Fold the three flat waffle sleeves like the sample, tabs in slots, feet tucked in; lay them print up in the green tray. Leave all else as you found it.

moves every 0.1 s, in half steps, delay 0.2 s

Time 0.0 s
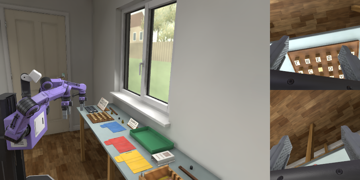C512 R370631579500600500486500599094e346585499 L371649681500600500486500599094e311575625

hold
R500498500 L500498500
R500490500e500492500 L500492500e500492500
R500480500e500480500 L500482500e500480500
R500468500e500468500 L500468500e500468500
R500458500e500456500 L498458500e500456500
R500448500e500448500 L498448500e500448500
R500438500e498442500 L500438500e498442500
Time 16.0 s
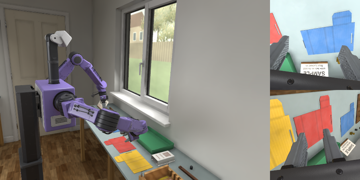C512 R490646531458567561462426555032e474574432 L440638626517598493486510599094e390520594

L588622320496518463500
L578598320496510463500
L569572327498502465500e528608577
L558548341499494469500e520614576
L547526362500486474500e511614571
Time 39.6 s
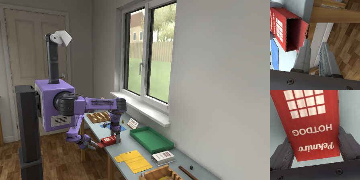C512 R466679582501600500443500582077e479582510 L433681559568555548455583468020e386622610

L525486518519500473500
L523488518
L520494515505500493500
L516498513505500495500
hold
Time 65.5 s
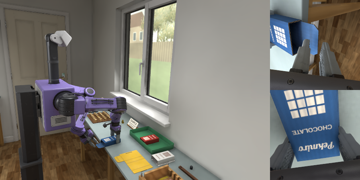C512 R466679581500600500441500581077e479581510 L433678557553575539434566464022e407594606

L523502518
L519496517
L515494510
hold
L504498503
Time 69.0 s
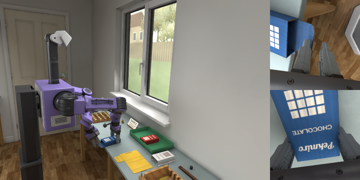C512 R466679581500600500441500581077e479581510 L433677557533591525427542446020e399595619

L491518494531500458500
L498518500528500462500
L502514500521500471500
hold
hold
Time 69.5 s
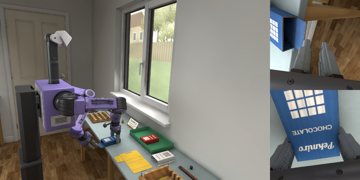C512 R466679581500600500441500581077e479581510 L432680556556572541442569457020e408594603

hold
hold
L505504507508500489500e505506483
L510506512518502477500e508514463
L516504515526502466500e511522443
L520498513528502462500e510522437
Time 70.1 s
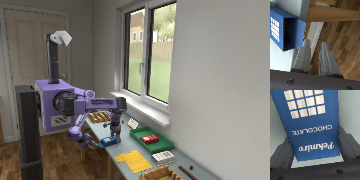C512 R466679581500600500441500581077e479581510 L432681556559567544446574460020e409595599

L524490516529500460500e508520437
L525484518526500464500e507514446
L525484518519500473500e502508472
L524488516e498506498
L520494513505500493500e494508511
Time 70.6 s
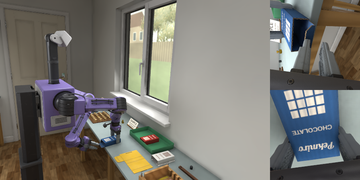C512 R466679581500600500441500581077e479581510 L436680559574541554467591476020e411599587

L515498510505500495500e494510511
L509500508
hold
hold
hold
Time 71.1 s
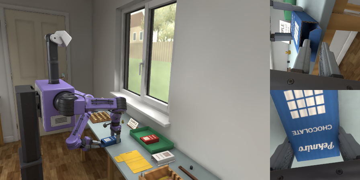C512 R467679581500600500441500581077e479581510 L439679561576534555472594480020e410600589

hold
L502500502500500500492
hold
hold
hold
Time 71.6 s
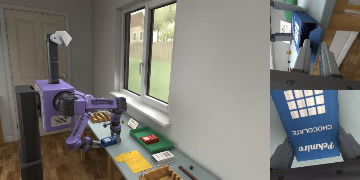C512 R467679581500600500441500581077e479581510 L439679562576534555472594480013e410600589

L505496505498500502500
L511486508495500505500e492498539
L516484513492500513500e483498566
L519488517484498522500e472502589
L519492517487500516500e477500569
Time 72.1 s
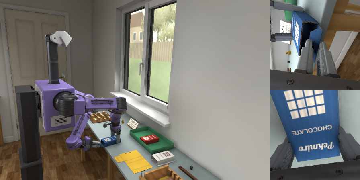C512 R467679581500600500441500581077e479581510 L440678562576536555471593479013e409600593

L518490515500500500500e495496521
L513488510510500487500
L509486506512500486500
L507486505508500489503
L509486506505500493500
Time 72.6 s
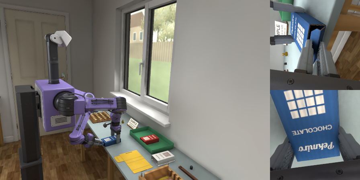C512 R467679582500600500441500581077e479581510 L443676564574540554468592477013e408599597

L511488510
L513492510
L513496510
hold
L502500502500500498500
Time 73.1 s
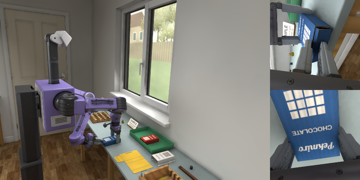C512 R466679581500600500441500581077e479581510 L444673565576535555471594480016e409598597

L495500495
L487500490
L482498485
L482498487
L487498490
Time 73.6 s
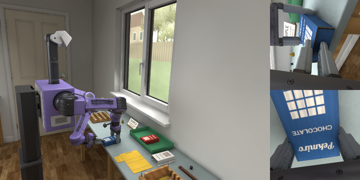C512 R466679581500600500441500581077e479581510 L444673565576534555472594480016e410598596

hold
hold
hold
R500502500500500500509 L470498507504510513500
L444496519506520523500
